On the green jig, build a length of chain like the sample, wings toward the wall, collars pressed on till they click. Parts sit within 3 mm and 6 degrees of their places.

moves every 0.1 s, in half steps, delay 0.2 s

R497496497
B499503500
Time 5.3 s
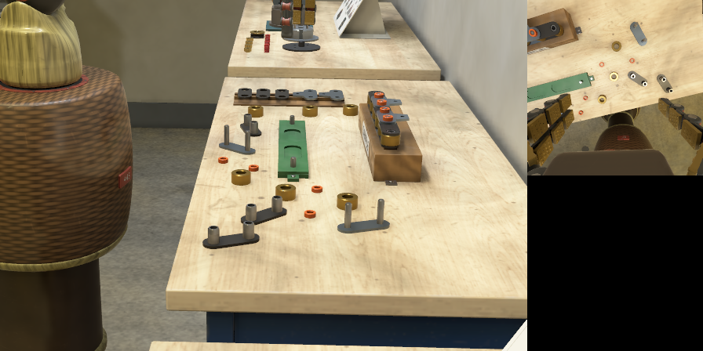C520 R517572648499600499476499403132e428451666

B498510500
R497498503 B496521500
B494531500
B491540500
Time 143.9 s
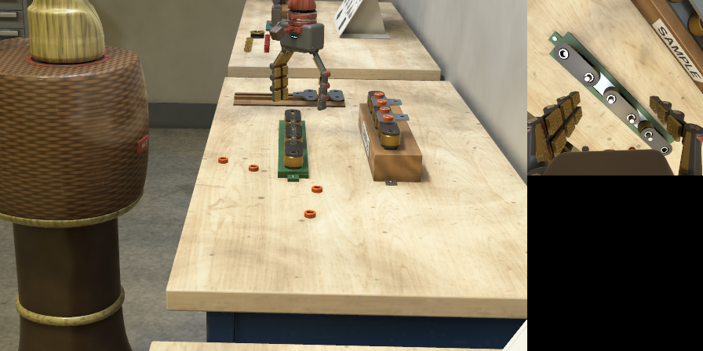C520 R525628737500600499577499436111e462475732

R508498591501438499500
R508496591501438499500
R506496592501438499500
R508496591503438500500
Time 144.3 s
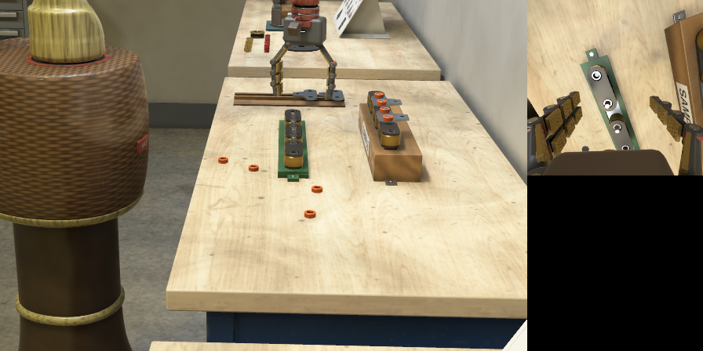C520 R528628756500600499597500474111e463477741

R508496591503438500500
R509496589503438500500
R509496592501438499500
R508498591501438499500
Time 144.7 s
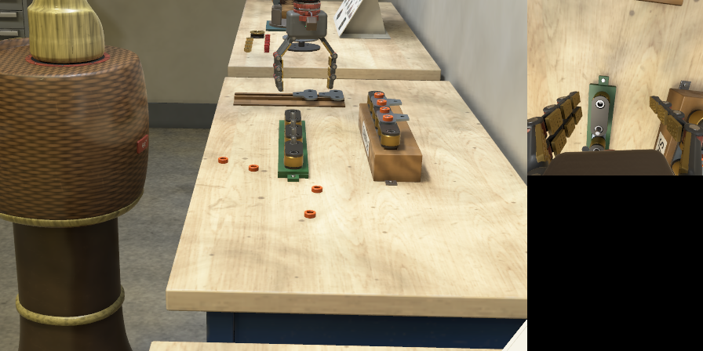C520 R530628774500600499598500518111e464480751

R508498593501438499500
R508498593501438499500
R508500596501438499500
R509504598503440500500
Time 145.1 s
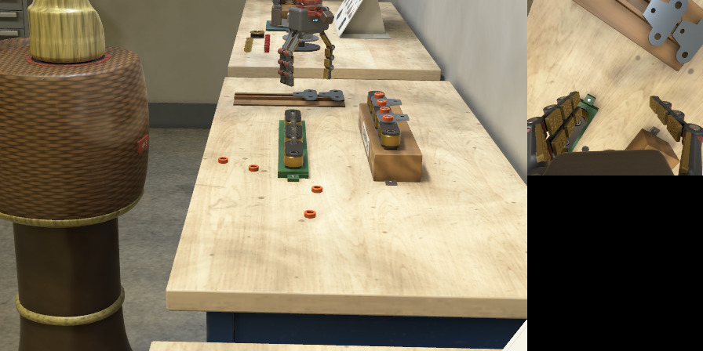C520 R533628793500600499581500558111e466484761

R511510602503440500500
R509518603501438499500
R509528600501438499500
R508544593501442499500
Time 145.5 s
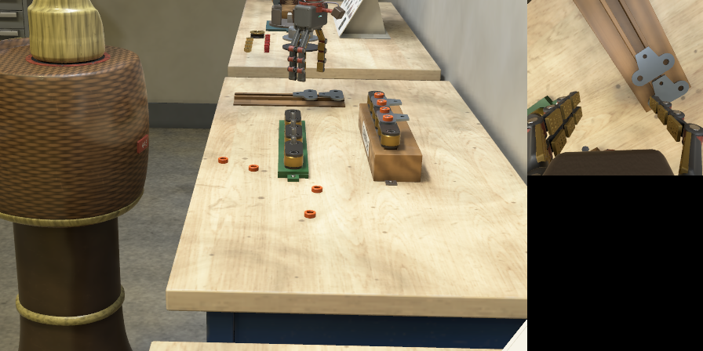C520 R535630813500600499549501587111e468491771

R505554568503452500500
R501554538501466499500
R500536511503482497500
Re515516513
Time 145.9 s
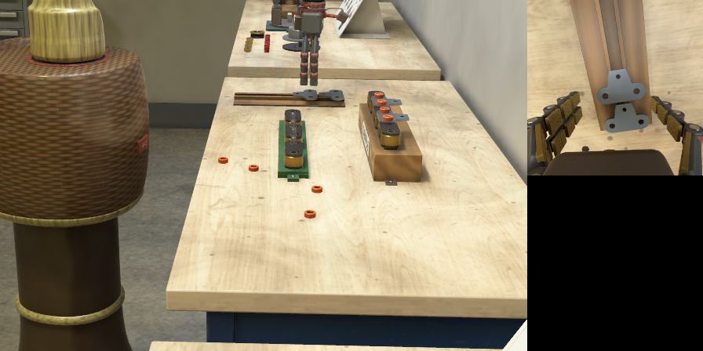C520 R537639832499600499511501599111e471503783

hold
hold
hold
R499506499
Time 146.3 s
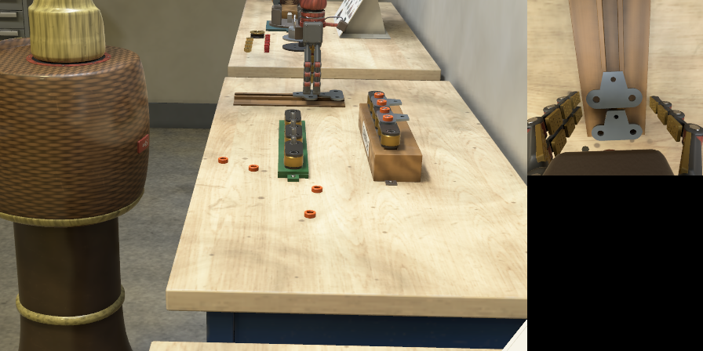C520 R538644834500600500502500600111e472506784

R499514496
R497518494
R497512497500502500476
R497506497
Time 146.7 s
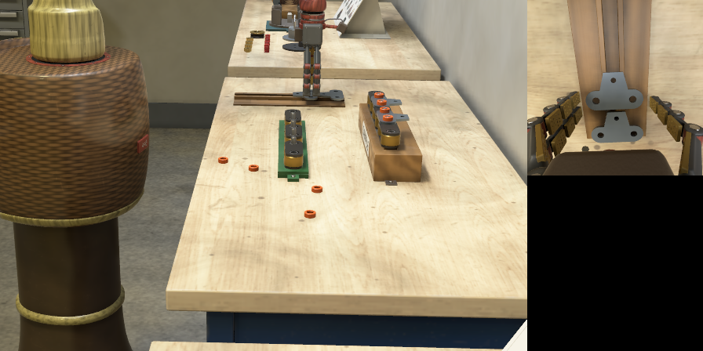C520 R537646833500600500503500600111e473507785

hold
hold
hold
hold
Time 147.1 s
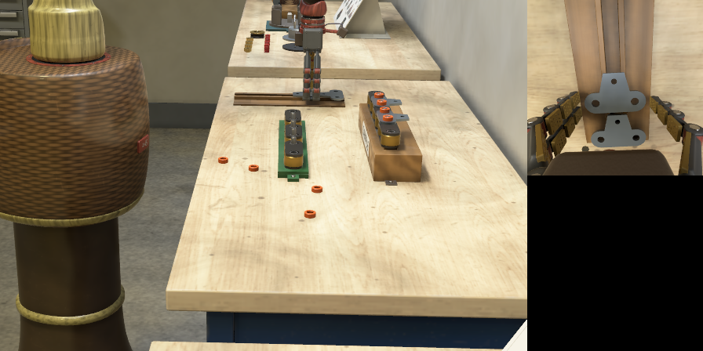C520 R538648833500600500504500600111e473509785

hold
hold
R497496500
hold
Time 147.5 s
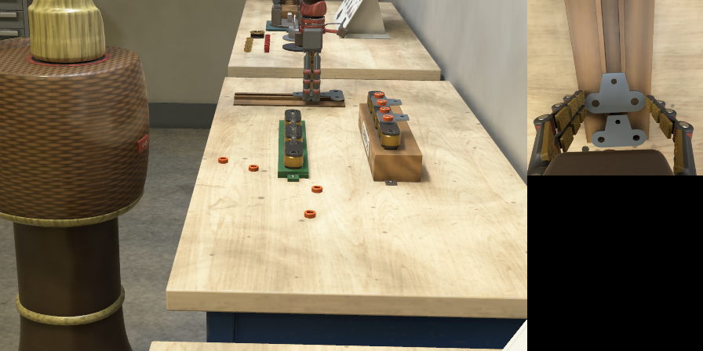C520 R538648833500600500504500600098e473509785

hold
hold
R497492497
R497468494500510500500
R496442490500524500500
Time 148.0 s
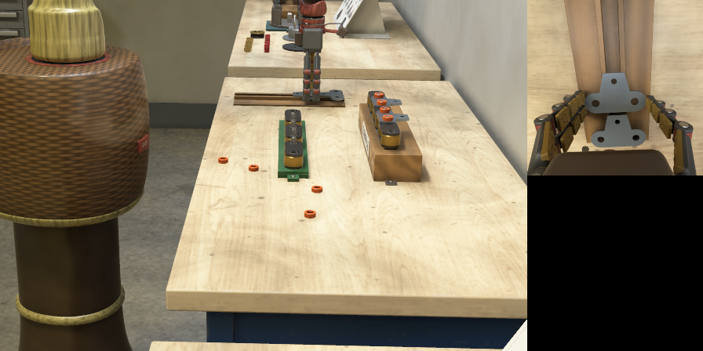C520 R538648833500600500504500600098e473509785

R493424473500542500500
R489430452501556501500
R488444436501564501500
R488458431499564501500
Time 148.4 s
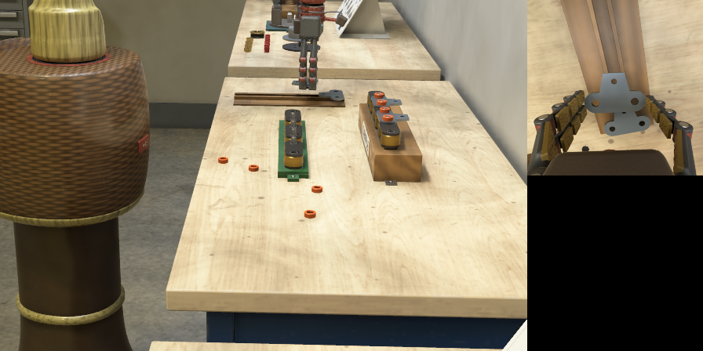C520 R537638830500600500524500597098e471502782

R486470429499564501500
R486478432499564501500
R486482432499564501500
R486484432499562501500
